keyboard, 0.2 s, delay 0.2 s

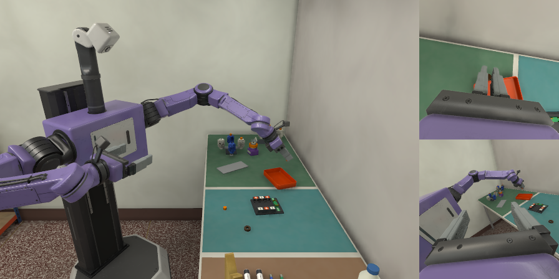R -229 360 747, 49 7 87, 86 12 -50, 94. L 352 569 1132, 65 76 -1, -3 1 -100, 12. Camera 667, -1 39 92, 100 1 0

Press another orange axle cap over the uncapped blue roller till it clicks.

L> a37 r6 w31 k1 q3 x12
